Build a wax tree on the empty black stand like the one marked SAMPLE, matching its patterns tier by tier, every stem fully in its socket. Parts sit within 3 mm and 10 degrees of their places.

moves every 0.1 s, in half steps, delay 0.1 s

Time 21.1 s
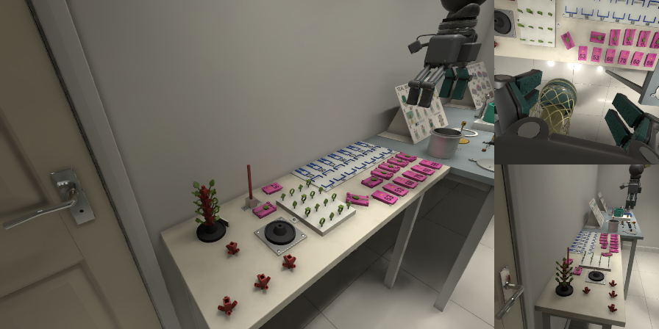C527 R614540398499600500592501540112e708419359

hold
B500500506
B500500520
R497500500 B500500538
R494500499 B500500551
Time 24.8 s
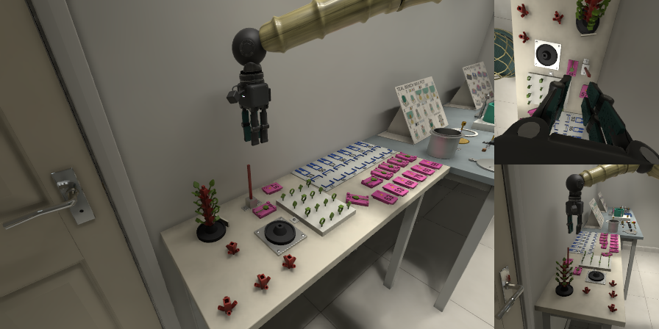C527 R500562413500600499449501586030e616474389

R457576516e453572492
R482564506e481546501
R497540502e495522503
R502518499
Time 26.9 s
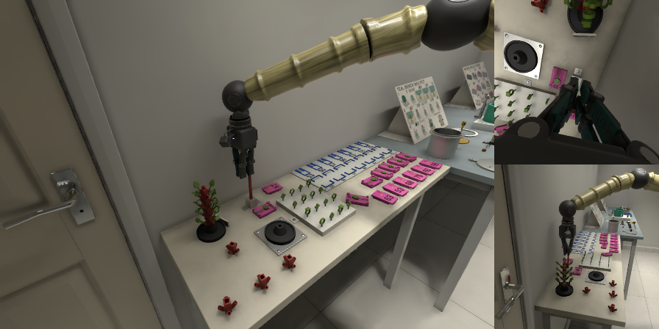C527 R493589415500600500443500582007e603496387

R500496500
R500488500
R500466500
R502444496e511472502
R509424481e524452503
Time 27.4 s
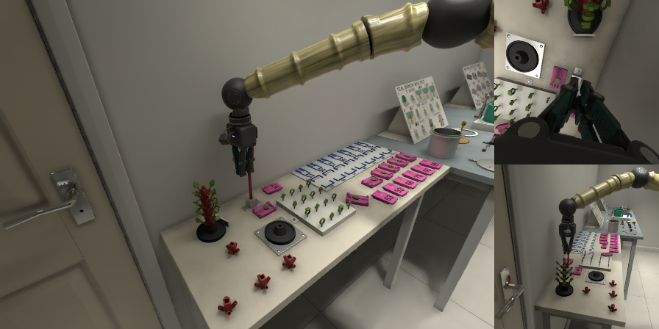C527 R492586415500600500443500582007e604494386

R520416463e533432501
R535422436e543418501
R548442412e550416501
R554468400e549426499
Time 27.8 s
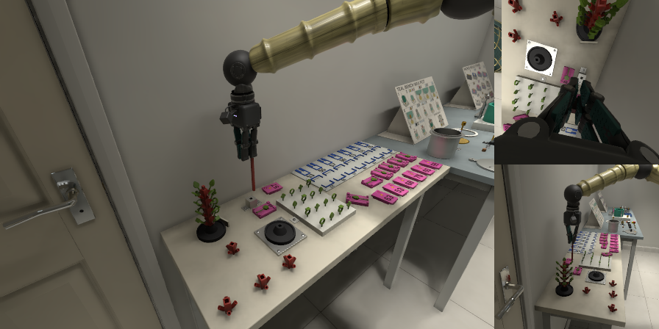C527 R497569407500600501443499582007e611480387

R554488397e542438497
R554516400e529456496
R546538413499498498500e518476497
R531552443
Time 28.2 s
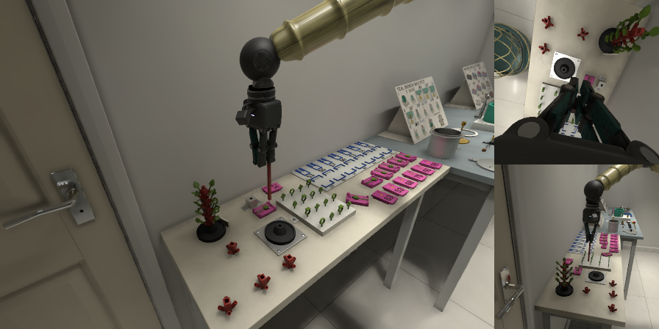C527 R510567382500600501443499582007e621465386

R514552475
R504538492
R500522497
R500506497
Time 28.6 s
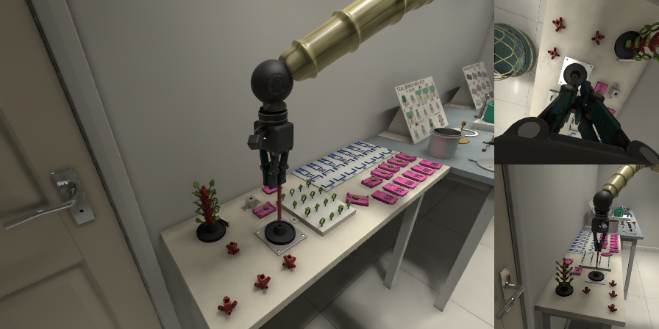C527 R513576377500600500442500582007e619466386

hold
hold
hold
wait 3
R500502500497498500500
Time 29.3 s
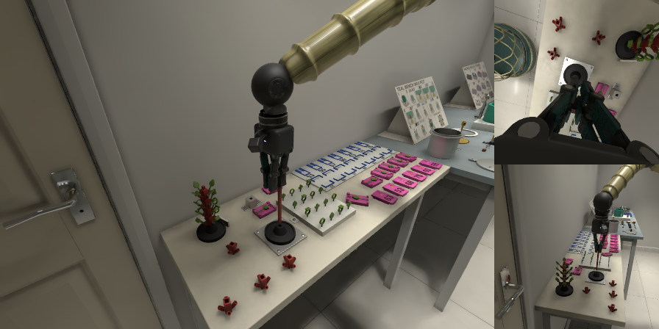C527 R513577377500600500442500582007e619467386

R501506502
R501508502499498498500
R500506500
R499508498
